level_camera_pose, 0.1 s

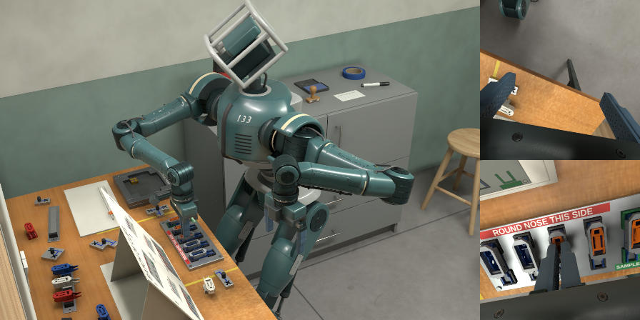R -194 1097 1457, 0 100 -1, -44 0 90, 5. L 95 964 1248, 0 100 0, 62 0 -78, 110. Base. Camera 1942, -1 50 86, 100 2 0
R451774614500600499456500590005 L524741562500600500562500422110 B500500500

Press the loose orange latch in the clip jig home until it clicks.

R451778615500600500456500590007
